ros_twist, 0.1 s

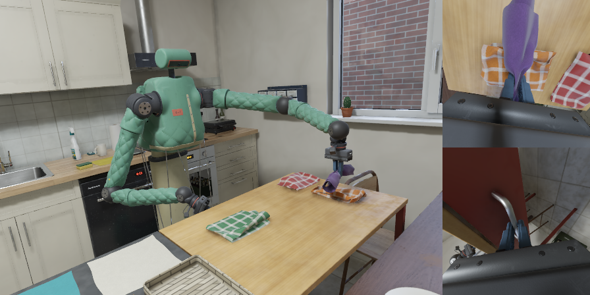R 613 -146 48, 74 43 -52, -57 -1 -82, 10. L 1013 282 244, 0 0 -100, -100 1 0, 11. Base. Camera 1664 -899 707, -77 60 -23, 63 78 -8

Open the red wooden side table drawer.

right_twist: {linear: {x: -0.010, y: 0.004, z: -0.001}, angular: {x: 0.00, y: 0.00, z: 0.00}}
right_gripper: {position: 0.000}
left_twist: {linear: {x: 0.000, y: 0.000, z: 0.000}, angular: {x: 0.00, y: 0.00, z: 0.00}}
left_gripper: {position: 0.008}
cmd_vel: {linear: {x: 0.000, y: 0.000}, angular: {z: 0.00}}
